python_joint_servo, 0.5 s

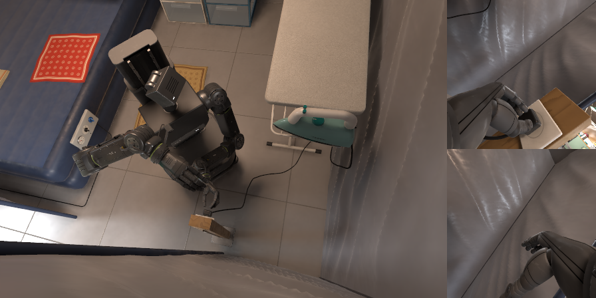R joints 154 31 -100 86 100 -61 51, 486 -49 1028, 47 29 -83, 82 20 53, 81, tips 13 -10 103, 18 89 104, 3 90 105, -11 90 102, -24 88 86. L joints 24 3 -60 118 -52 -69 147, 484 -93 627, 71 -70 10, -70 -71 1, 15, tips 13 -24 104, 17 -50 105, 3 -53 105, -11 -50 102, -23 -59 92. Torso joints 266. Camera 772 -13 1788, -38 9 -92, 53 84 -13
right.servo_j([2.686, 0.548, -1.747, 1.495, 1.752, -1.063, 0.885])
right.gripper.move(0.081)
right.move_thumb(0.013, -0.010, 0.103)
right.move_index(0.018, 0.089, 0.104)
right.move_middle(0.003, 0.090, 0.105)
right.move_ring(-0.011, 0.090, 0.102)
right.move_little(-0.024, 0.088, 0.086)
left.servo_j([0.425, 0.045, -1.050, 2.064, -0.909, -1.205, 2.572])
left.gripper.move(0.015)
left.move_thumb(0.013, -0.024, 0.104)
left.move_index(0.017, -0.050, 0.105)
left.move_middle(0.003, -0.053, 0.105)
left.move_ring(-0.011, -0.050, 0.102)
left.move_little(-0.023, -0.059, 0.092)
torso.move(0.266)

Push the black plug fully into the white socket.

left.gripper.move(0.001)
left.move_thumb(0.013, -0.033, 0.105)
left.move_index(0.017, -0.042, 0.105)
left.move_middle(0.003, -0.044, 0.105)
left.move_ring(-0.011, -0.042, 0.102)
left.move_little(-0.024, -0.047, 0.092)
